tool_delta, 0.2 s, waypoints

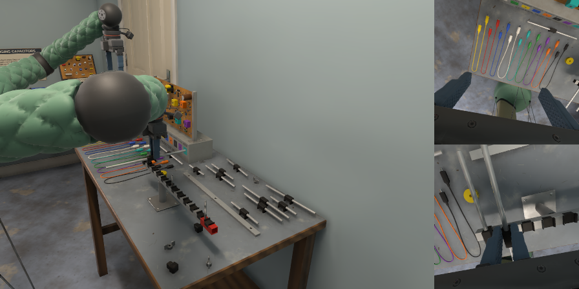R -200 438 978, 0 100 0, 55 0 -84, 15. L -417 209 1317, 0 100 0, 61 0 -79, 110. Camera 577, 1 38 93, 100 -3 0

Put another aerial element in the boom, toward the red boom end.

R498499502500500500485 L500500500
